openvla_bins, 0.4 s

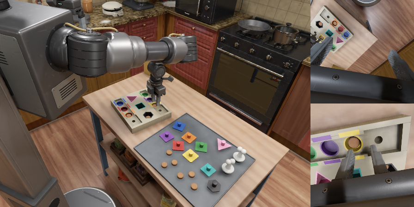R 2 -10 1217, -2 77 64, 58 53 -62, 32. L -335 -290 875, -2 77 64, -92 -26 28, 110. Base. Camera 832, 2 -77 -64

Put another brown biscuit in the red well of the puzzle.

143 175 69 128 129 130 73 128 128 128 128 128 128 255 128 128 128
